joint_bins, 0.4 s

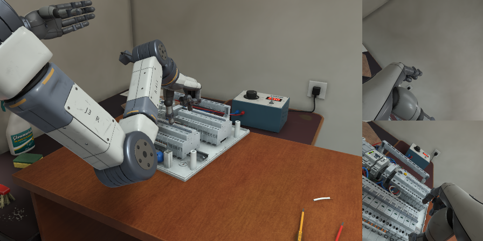R joints 30 18 -20 100 7 -82 30, 548 -173 133, 13 -1 -99, 98 -15 13, 43, tips 15 7 124, 15 87 125, 6 44 74, -10 41 66, -21 40 59. L joints 10 19 -15 137 8 -40 111, 466 56 394, 51 -85 17, -85 -52 -3, 96, tips 15 12 123, 21 -106 124, 4 -106 125, -13 -107 122, -28 -104 102. Torso joints 572. Camera -150 -567 473, 79 45 -41, 49 -87 0

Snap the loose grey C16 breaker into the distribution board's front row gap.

85 142 136 198 105 143 146 140 128 124 128 128 132 128 128 128 128 128 128 128 128 128 128 128 128 128 128 128 128 128 255 128 128 128 128 128 128 128 128 128 128 128 128 128 128 128 128
